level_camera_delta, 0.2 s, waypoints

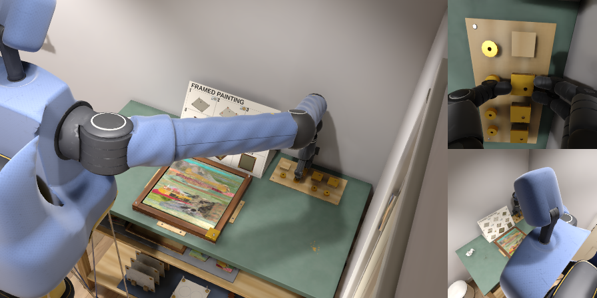R 407 1549 1476, 0 100 0, 43 0 90, 36, tips 0 -30 159, 15 29 160, -15 28 160. Base. Camera 1571, 3 70 72, 100 -5 0

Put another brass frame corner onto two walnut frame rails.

R500501500500500500495t500502499i500498499m500498499 B500500500
